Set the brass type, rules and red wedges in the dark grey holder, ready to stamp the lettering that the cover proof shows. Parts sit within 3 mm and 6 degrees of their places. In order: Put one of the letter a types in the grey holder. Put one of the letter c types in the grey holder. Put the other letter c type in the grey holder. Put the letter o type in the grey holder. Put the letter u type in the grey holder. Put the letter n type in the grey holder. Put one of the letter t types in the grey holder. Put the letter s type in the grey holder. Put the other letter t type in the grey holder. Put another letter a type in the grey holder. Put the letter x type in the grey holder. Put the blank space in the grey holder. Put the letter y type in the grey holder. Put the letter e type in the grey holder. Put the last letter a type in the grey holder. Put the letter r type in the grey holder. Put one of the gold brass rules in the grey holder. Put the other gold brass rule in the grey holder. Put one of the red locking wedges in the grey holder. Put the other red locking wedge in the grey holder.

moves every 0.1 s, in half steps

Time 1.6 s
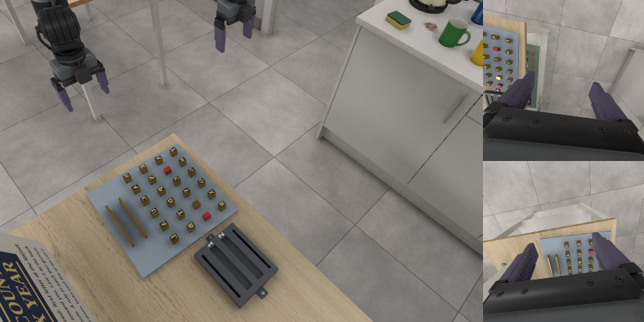C554 R409675419500600500572500569094e374626502 L505655463500600500572500569094e475611548

hold
B500499503
B498495509
B496489519
B495483528
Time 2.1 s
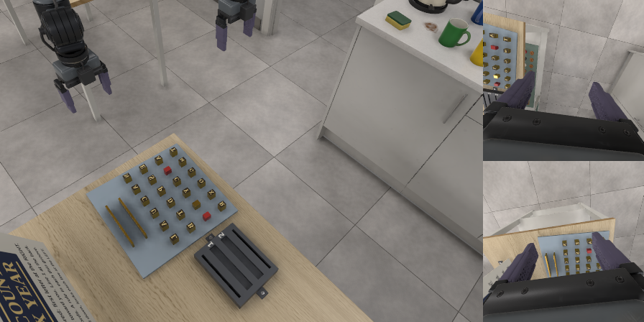C554 R412675418500600500569500572094e374626500 L506655466500600500570500572094e473611549

B494478537
B493473545
B492469553
B491465560
B490461566
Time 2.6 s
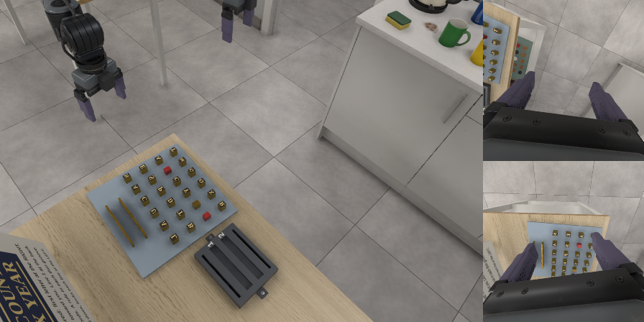C554 R425675412500600500554500584094e371626487 L507655477500600500554500584094e460611553

B489458571
B489456574
B489455577
B489454580
B488453580
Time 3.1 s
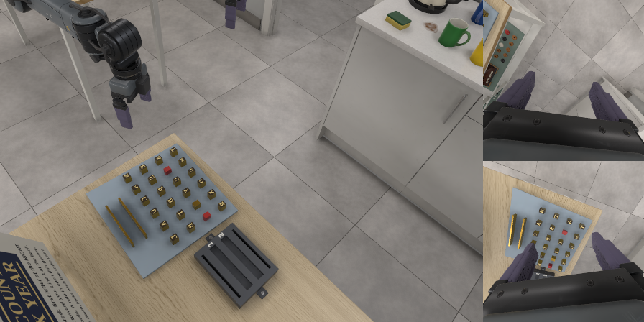C554 R445675409500600500527500596094e372626465 L505655496500600500527500596094e439611554

B488453579
B489454578
B489456575
B490458572
B490461566
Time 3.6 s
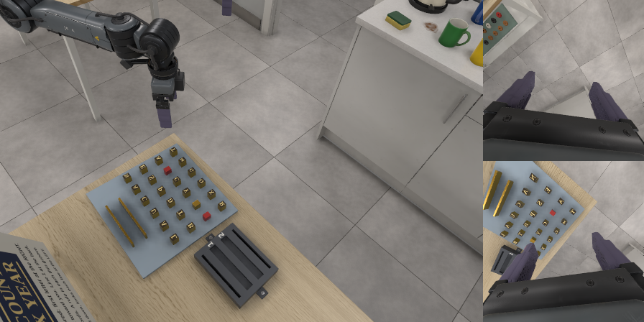C554 R465675412500600500499500600094e380626445 L498655512500600500499500600094e418611549

B491464561
B491469554
B492473547
B494478538
B495483530
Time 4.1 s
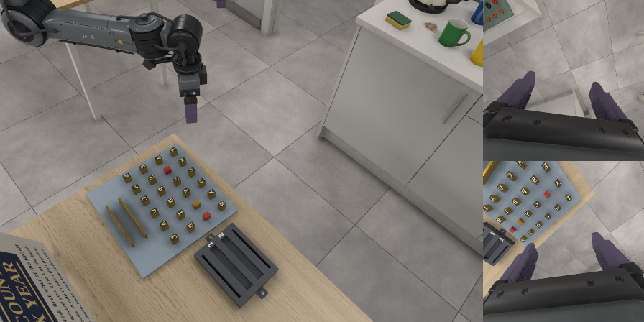C554 R478675417500600500480500598094e388626433 L492655521500600500480500598094e405611542

B496488521
B499494511
hold
hold
hold
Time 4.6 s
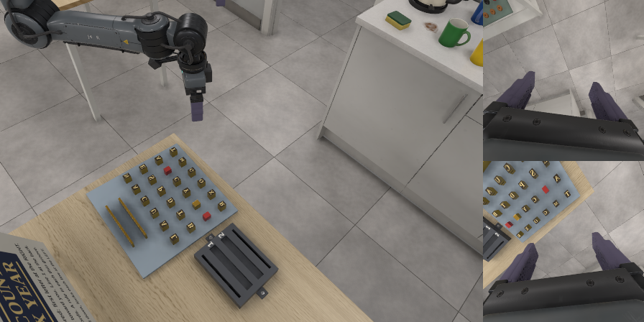C554 R480675418500600500477500597094e390626431 L491655523500600500478500597094e403611541

hold
hold
R494496498499508498460
R487490496498518493460
R479484494499526491460
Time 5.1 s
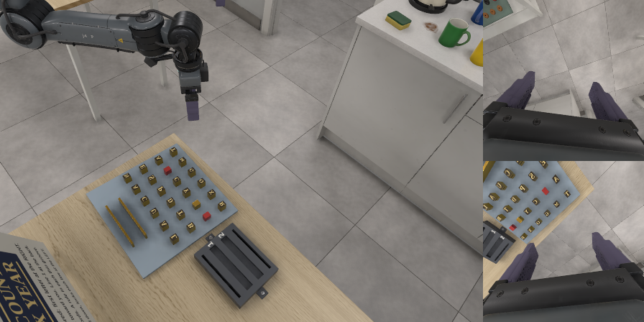C554 R478674418502600499484501599094e388627430 L491655523500600500478500597094e403611541

R475480492497532491500
R469478491497534491460
R466476489497532489462
R466474489497532489500
R466474489495534490500
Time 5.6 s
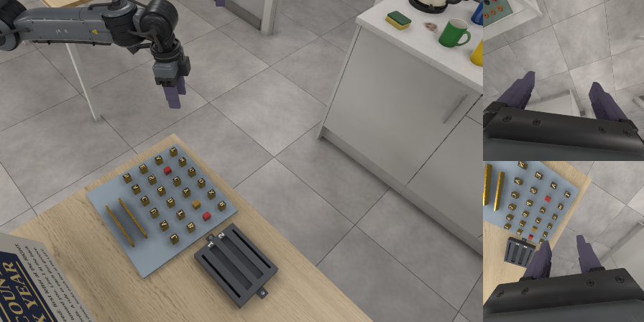C554 R469667415512599493519504598037e374626427 L491655523500600500478500597094e403611541

R464474487495534490500
R462474486497534491500
R464474489497534489500
R466474489497532489500
R464474489497532491500
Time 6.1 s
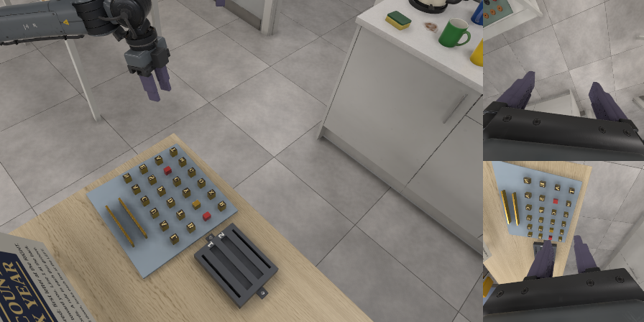C554 R459659411519597485550504587036e361622415 L491655523500600500478500597094e403611541

R464474489497534491500
R470478489497534489500
R476482491497532489500
R483488495497528491500
R489492496498524493500
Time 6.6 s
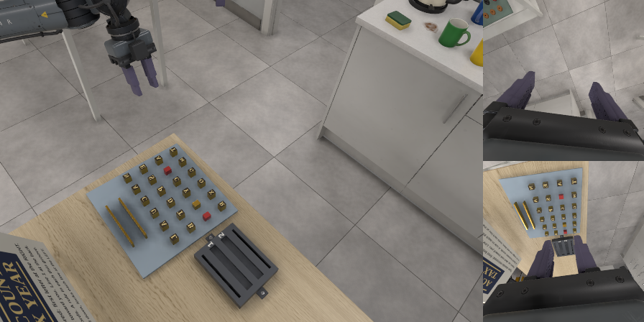C554 R452654409522594475573501568036e355614395 L491655523500600500478500597094e403611541

R495496496499514496500
hold
hold
hold
hold
R500506500 L500504500
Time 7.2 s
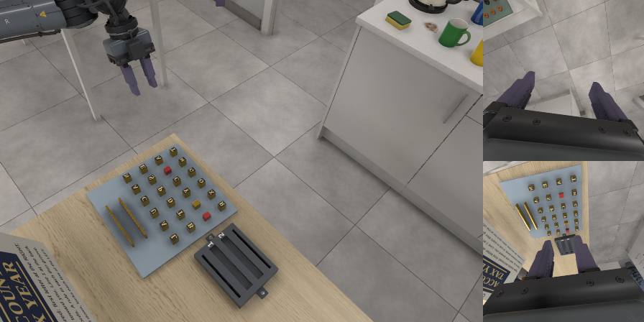C554 R452654409523594474576500565036e355612392 L491655523500600500478500597094e403611541

R500514500e502514499 L500514500e500514500
R499522502e502526499 L500524500e500526500
R499530502e502534501 L500530500e500534500
R500536500e502538501 L500536500e500538500
R500546500e502542501 L500546500e500542500
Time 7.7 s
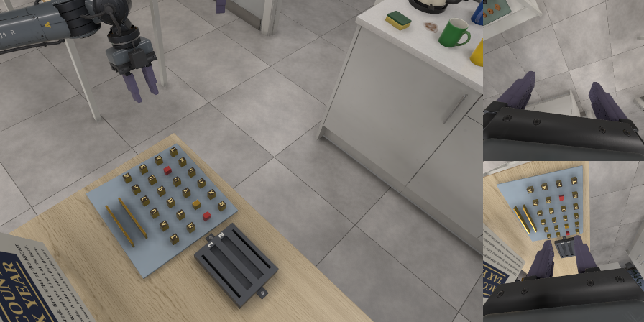C554 R452661409523594474576500565036e355619391 L491663523500600500478500597094e403618541

R500552500e500542500 L500552500e498542499
R500550500e499542502 L500548500e498542499
R500546500e499542502 L500546500e498542499
R500540500e502542501 L500540500e500540500
R500538500e502542501 L500538500e500540500
